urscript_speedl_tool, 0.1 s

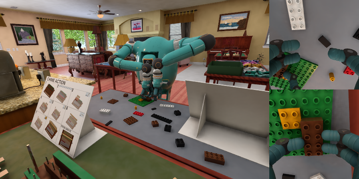R 82 415 960, 1 100 0, 72 -1 69, 25, tips 0 -24 129, 12 19 130, -12 19 130. L 138 367 838, 0 100 2, -37 2 -93, 42, tips 0 30 129, 12 -29 131, -12 -29 131. Base. Camera 436, -1 33 94, 100 4 0

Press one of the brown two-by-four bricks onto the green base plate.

speedl(in_tool([-0.001, -0.005, -0.006, 0.00, 0.00, 0.00]), a=5) # right
rq_move(194) # right
set_thumb([0.000, -0.013, 0.001]) # right
set_index([0.000, 0.013, 0.000]) # right
set_middle([0.000, 0.013, 0.000]) # right
speedl(in_tool([0.000, 0.000, 0.000, 0.00, 0.00, 0.00]), a=5) # left
rq_move(170) # left
set_thumb([0.000, 0.000, 0.000]) # left
set_index([0.000, 0.000, 0.000]) # left
set_middle([0.000, 0.000, 0.000]) # left
set_base([0.000, 0.000, 0.00])
